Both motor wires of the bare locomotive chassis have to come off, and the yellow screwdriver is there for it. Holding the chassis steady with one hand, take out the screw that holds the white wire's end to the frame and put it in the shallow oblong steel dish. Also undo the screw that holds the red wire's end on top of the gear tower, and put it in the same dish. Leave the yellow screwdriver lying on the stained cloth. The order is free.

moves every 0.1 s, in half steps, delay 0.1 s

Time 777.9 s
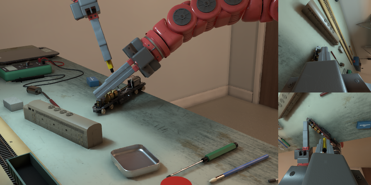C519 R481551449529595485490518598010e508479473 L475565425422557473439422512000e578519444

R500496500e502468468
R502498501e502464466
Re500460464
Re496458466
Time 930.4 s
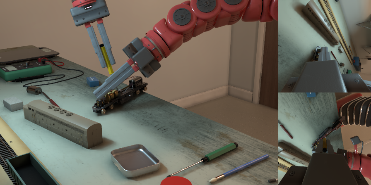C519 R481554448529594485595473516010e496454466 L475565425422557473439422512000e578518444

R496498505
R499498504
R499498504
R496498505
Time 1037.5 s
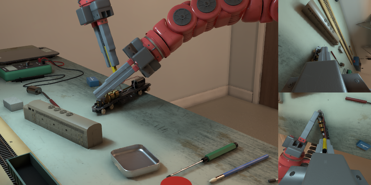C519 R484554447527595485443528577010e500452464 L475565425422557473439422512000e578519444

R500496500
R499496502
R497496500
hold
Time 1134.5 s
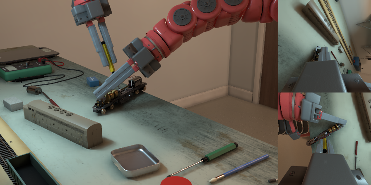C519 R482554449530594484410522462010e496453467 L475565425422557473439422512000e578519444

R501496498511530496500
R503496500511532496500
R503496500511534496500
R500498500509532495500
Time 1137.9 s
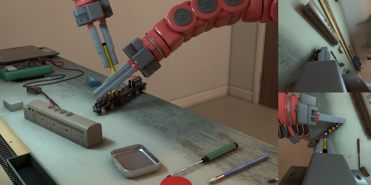C519 R483554448530594484408524470010e496453467 L475565425422557473439422512000e578519444

R503498500
hold
hold
hold
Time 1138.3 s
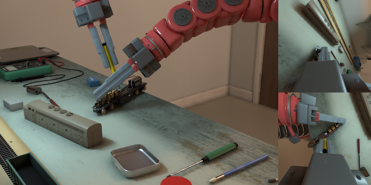C519 R483554448529594484408524470010e496453467 L475565425422557473439422512000e578519444

R503498500
hold
R503500500
hold
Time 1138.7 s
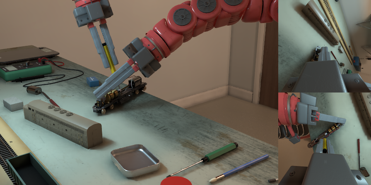C519 R483554448529594484408524470010e496453467 L475565425422557473439422512000e578519444

hold
R503500500504512498500e509510492
R504500498508524496500
hold
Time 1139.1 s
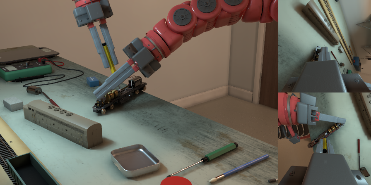C519 R483554448530594484407524471010e496453467 L475565425422557473439422512000e578519444

R503500500504514498500
hold
hold
hold
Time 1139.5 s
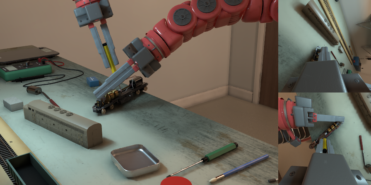C519 R483554448530594484406527481010e497454466 L475565425422557473439422512000e578519444

hold
hold
hold
R500498497498488503500
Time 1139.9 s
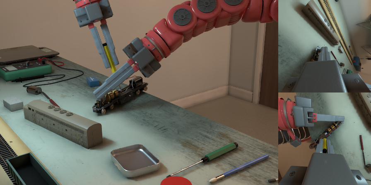C519 R483554448530594484406527481010e497454466 L475565425422557473439422512000e578519444

R500498497493476505500
R500498497493478505500
R500500500495486503500
hold
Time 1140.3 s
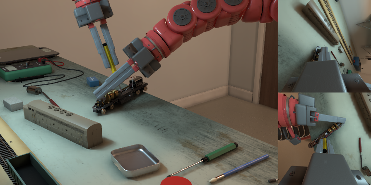C519 R483554448530594485407525472010e497454466 L475565425422557473439422512000e578519444

hold
hold
hold
R501498498
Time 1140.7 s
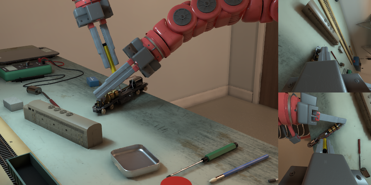C519 R483554448530594484408524469010e497454466 L475565425422557473439422512000e578519444

R501498498499498502500
R502498497496484505500
R501498498492474507500
R503498500492476507500
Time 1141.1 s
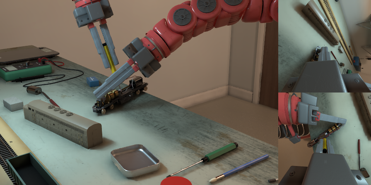C519 R483554448530594484409524467010e497454466 L475565425422557473439422512000e578519444

hold
hold
hold
hold
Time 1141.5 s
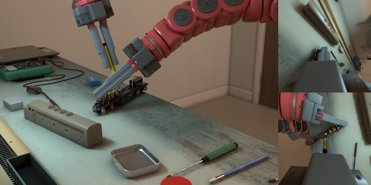C519 R483554448529594484412520457010e497452467 L475565425422557473439422512000e578519444

hold
R503500500
hold
hold
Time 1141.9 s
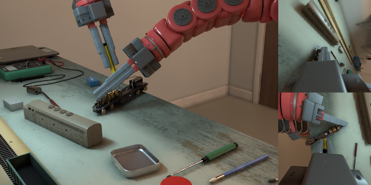C519 R483554448529594484412520457010e497453467 L475565425422557473439422512000e578519444

hold
R503500500496484502500
R503500500492472504500
R503500500492474504500
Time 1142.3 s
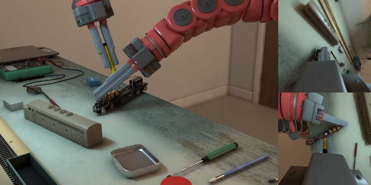C519 R483554448529594484413519455010e496453467 L475565425422557473439422512000e578519444

hold
hold
hold
hold
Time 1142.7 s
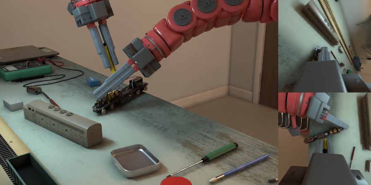C519 R483554448529594484418516445010e496453467 L475565425422557473439422512000e578519444

R504498498498484503500
R504500498493472505500
R504500498493472505500
hold
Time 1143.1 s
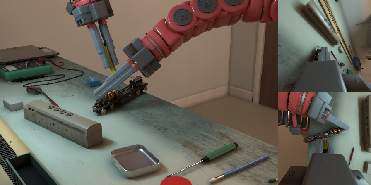C519 R483554448529594485422514440010e496452467 L475565425422557473439422512000e578519444

R503500500497494500500
hold
hold
hold
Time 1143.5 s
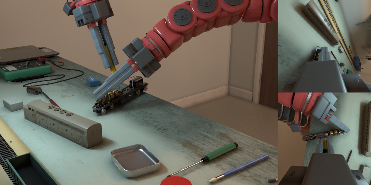C519 R483554448529594485426512434010e496452467 L475565425422557473439422512000e578519444

R503498500
R501496498
R500494500
R496490502
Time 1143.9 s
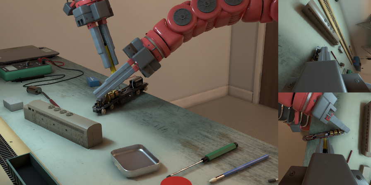C519 R483554448529594484426512434010e496452467 L475565425422557473439422512000e578519444

hold
hold
hold
hold
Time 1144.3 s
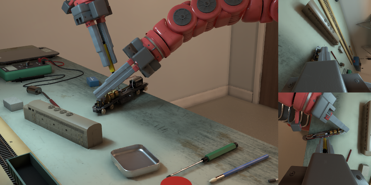C519 R482553448529594484426512434010e495452467 L475565425422557473439422512000e578519444

R503498500509532495500
R503498500520564490500
R503498500528588487500
R501498498531598483500
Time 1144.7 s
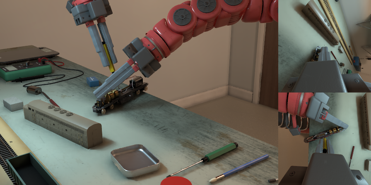C519 R482554448529594484415518451010e496452467 L475565425422557473439422512000e579519444

R500498500532600482500
R498498499531596483500
R500496500523570490500
hold
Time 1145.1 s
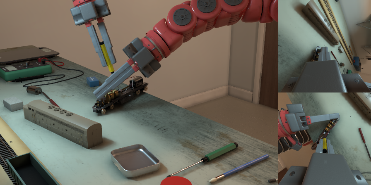C519 R482553448530594484405531506010e497454466 L475565425422557473439422512000e578519444

hold
hold
hold
hold
R502500494
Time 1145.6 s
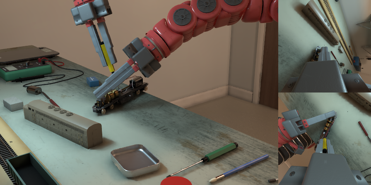C519 R482553448529594485407532518010e498454465 L475565425422557473439422512000e578519444

R502502491
R503506492
R504506495
R500504500
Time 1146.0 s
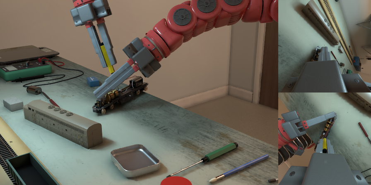C519 R482554447529594485407532518010e498455464 L475565425422557473439422512000e579519444

R498502503
R496500505
R496498505
R495496503
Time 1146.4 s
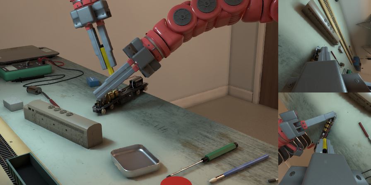C519 R482555447530594485407532518010e498456465 L475565425422557473439422512000e579519444

R493496505
R492496504
R492496504
R495498503
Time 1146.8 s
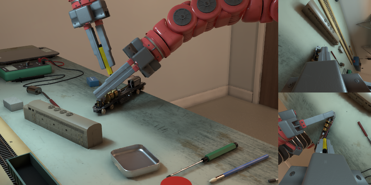C519 R481555448530594484407532517010e498457465 L475565425422557473439422512000e578519444

hold
R506498499
R507496498
R507492498
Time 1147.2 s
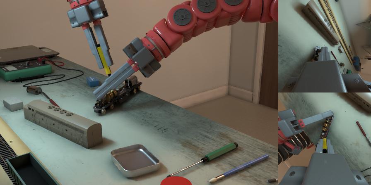C519 R480555448529594484407532518010e498458465 L475565425422557473439422512000e578519444

R506488499
hold
hold
hold
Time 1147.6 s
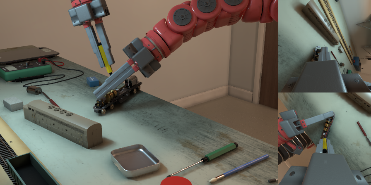C519 R481554448529594485407532517010e498455465 L475565425422557473439422512000e578519444

hold
hold
R503496500499496502500
R503496502496492502500
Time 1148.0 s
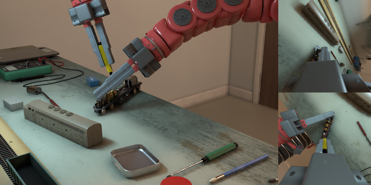C519 R481554448529594485407532518010e498455465 L475565425422557473439422512000e578519444

R502496501496488502500e502506497
R503496502496486502500
R503498502496486502500
R502498501495486503500
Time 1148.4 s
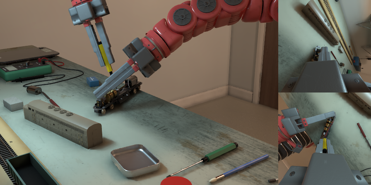C519 R481553448529594484406531512010e498455465 L475565425422557473439422512000e578519444

hold
R502496501498494503500
hold
R504496501
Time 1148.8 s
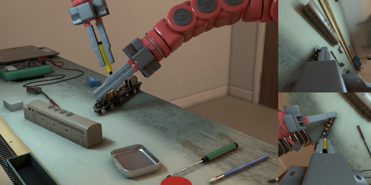C519 R481554449529594484405530505010e498455466 L475565425422557473439422512000e578519444

hold
hold
R505498497500494500500
R508498499496486502500
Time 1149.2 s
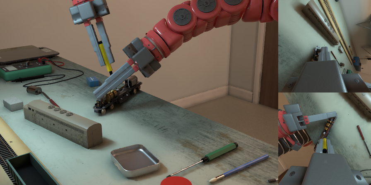C519 R481553449528595484405530505010e498454466 L475565425422557473439422512000e578519444

R508498499495482503500
R504500501493480502500
R503500500493480502500
R502500501493482502500
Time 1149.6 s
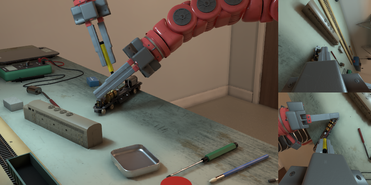C519 R482554449529594484404528496010e498454466 L475565425422557473439422512000e578519444

R504500498496484502500
R506500499496488502500
hold
R503498500499496502500
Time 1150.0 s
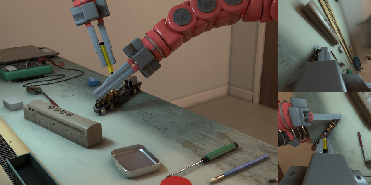C519 R482554449529594484405527486010e497454466 L475565425422557473439422512000e578519444

hold
hold
hold
hold
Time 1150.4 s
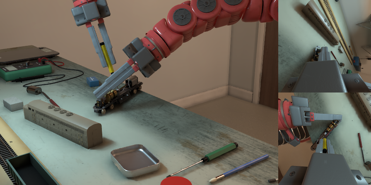C519 R482554449529594484405527484010e497454466 L475565425422557473439422512000e578519444

hold
R503498500
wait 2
R503498500
hold
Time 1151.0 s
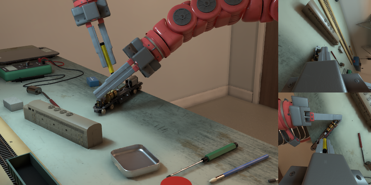C519 R482554449529594484405527484010e497454466 L475565425422557473439422512000e578519444

hold
R503498500
hold
hold
hold
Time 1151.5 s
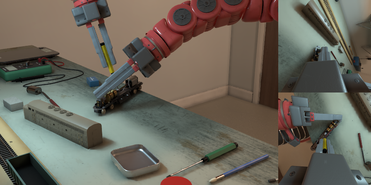C519 R482554449529594484405527484010e497454466 L475565425422557473439422512000e578519444

R503496500
hold
hold
R503498500
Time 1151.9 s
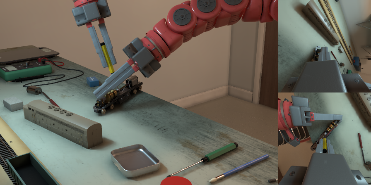C519 R482554449529594484405527484010e497454466 L475565425422557473439422512000e578519444

hold
hold
hold
hold
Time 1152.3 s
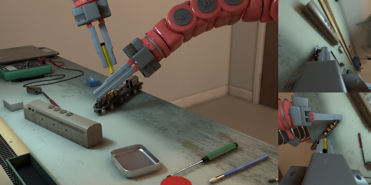C519 R482554449529594484405527484010e497454466 L475565425422557473439422512000e578519444

hold
hold
hold
R503498500
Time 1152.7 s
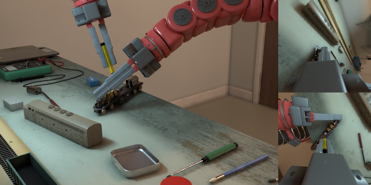C519 R482554449529594484405527484010e497454466 L475565425422557473439422512000e578519444

hold
hold
hold
R503498500
hold
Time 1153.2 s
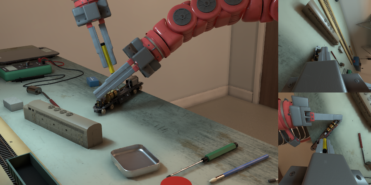C519 R482554449529594484405526484010e497454466 L475565425422557473439422512000e578519444

hold
R504500498
hold
hold
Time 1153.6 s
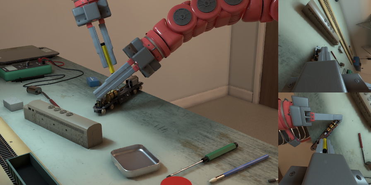C519 R482554449529594484405526484010e497454466 L475565425422557473439422512000e578519444

R503500500496486502500
R503500500492474504500
R503500500492474504500
hold
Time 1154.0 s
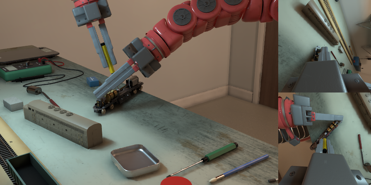C519 R482554449529594484406525478010e497454466 L475565425422557473439422512000e578519444

hold
hold
hold
R504500498495484503500
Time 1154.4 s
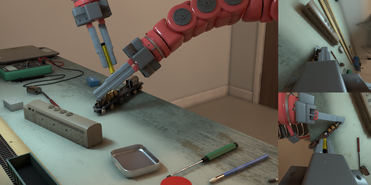C519 R482554449529594484407524471010e497454466 L475565425422557473439422512000e578519444

R502500497492472504500
R503500500492474504500
hold
hold
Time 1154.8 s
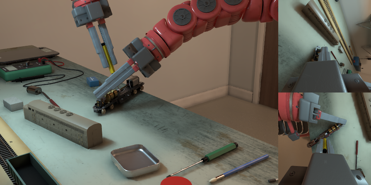C519 R482554448530594484411521460010e496454467 L475565425422557473439422512000e578519444

hold
hold
R503500500495484503500
R503498500492472507500
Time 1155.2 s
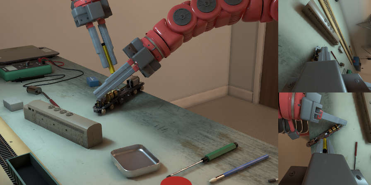C519 R482554448530594484411521458010e496454467 L475565425422557473439422512000e578519444

R501500498493472505500
hold
hold
R504498498
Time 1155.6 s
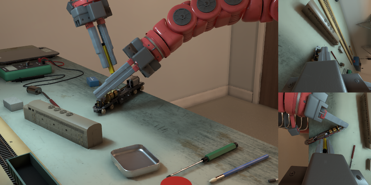C519 R482554448529594485417517446010e496453466 L475565425422557473439422512000e578519444

hold
hold
R504500501493486502500
R504500501489474504500
